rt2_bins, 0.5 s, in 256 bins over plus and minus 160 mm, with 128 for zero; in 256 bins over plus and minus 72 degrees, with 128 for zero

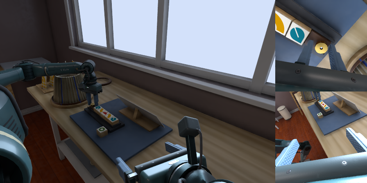R 332 -307 224, 27 88 -40, 95 -31 -2, 110. L 507 273 57, 0 0 -100, -34 94 0, 36. Base. Camera 128 -500 502, 62 67 -41, 74 -68 0

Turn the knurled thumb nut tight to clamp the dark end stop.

0 128 128 128 128 128 128 0 126 127 148 128 126 128 171 128 128 128
